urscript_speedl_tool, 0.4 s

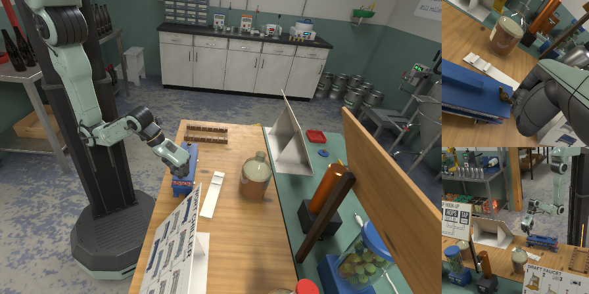R -108 637 640, 1 100 0, 96 -1 -27, 0, tips 27 53 97, 22 65 151, 8 52 89, -13 48 80. Base. Camera 757, 6 61 79, 100 -9 0

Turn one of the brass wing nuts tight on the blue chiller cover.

speedl(in_tool([-0.002, 0.023, -0.008, 0.00, 0.00, 0.00]), a=5)
rq_move(255)
set_thumb([0.000, 0.000, 0.000])
set_index([0.003, -0.005, -0.002])
set_middle([0.000, 0.000, 0.000])
set_ring([0.000, 0.000, 0.000])
set_base([0.000, 0.000, 0.000])
